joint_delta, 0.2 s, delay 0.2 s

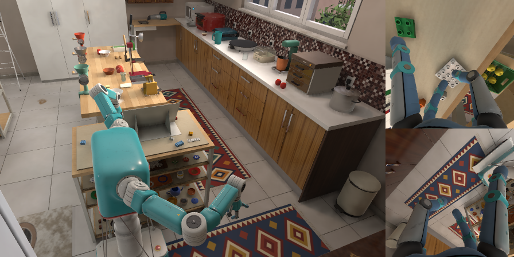R joints 69 78 -57 96 -86 92 120, 480 -391 142, 1 1 -100, -8 100 0, 19, tips 0 -16 123, 92 0 112, 0 16 123, -96 0 109. L joints 62 128 -116 79 -45 54 102, 86 791 59, -1 0 -100, -94 34 1, 15, tips 0 14 124, 93 0 111, 0 -14 123, -92 0 112. Torso joints 342. Base. Camera -28 -1069 1202, 32 76 -56, 93 -36 4

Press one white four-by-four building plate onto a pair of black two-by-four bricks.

R500500500500500500500499t500500500i504500496m500501501r501500501 L498500503504498498505501t500500500i503500497m500500500r496500496 B500500500
